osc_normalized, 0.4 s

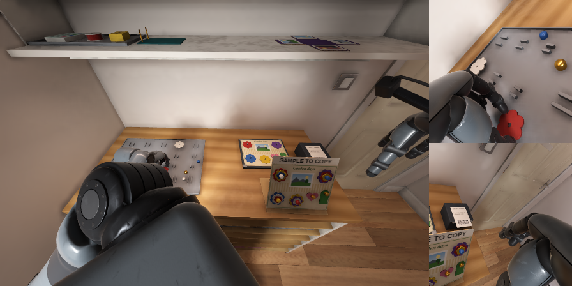R 505 13 389, 0 0 -100, 100 0 0, 96, tips 17 -13 122, 29 106 123, 6 107 125, -18 107 121. L 139 573 21, 0 1 -100, -85 -53 0, 19, tips 17 -22 124, 26 -70 125, 6 -44 75, -13 -40 67. Base. Head 54 44. Camera 98 66 624, 42 58 -70, 81 -59 0

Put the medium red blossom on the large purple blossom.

[0.000, 0.000, 0.000, 0.000, 0.000, 0.000, -1.00, 0.000, 0.000, 0.000, 0.000, 0.000, 0.000, 0.000, 0.000, 0.000, 0.000, 0.000, 0.000, 0.000, 0.000, 0.000, 0.000, 0.000, 0.000, 0.80, -0.001, -0.034, 0.002, -0.007, 0.039, 0.002, 0.000, 0.000, 0.000, 0.000, 0.000, 0.000, 0.000, 0.000, 0.000, 0.000, 0.000]
